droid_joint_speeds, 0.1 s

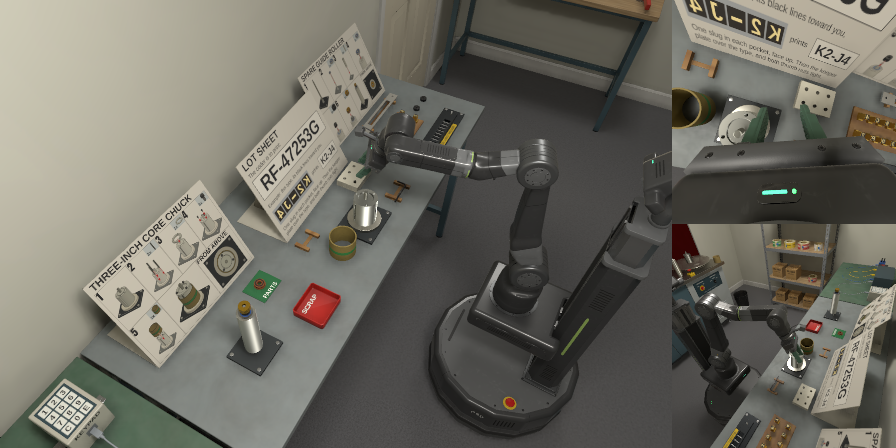R joints -20 19 64 -10 68 -4, 625 99 175, 50 1 -87, 37 -90 20, 46. Torso joints 185. Base. Camera 86 1146 1293, 33 -55 -76, -86 -52 0

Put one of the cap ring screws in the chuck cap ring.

[0.42, 0.63, -1.02, 0.36, 1.01, -1.65, 0.82, 0.000, 0.000, 0.000, 0.00]
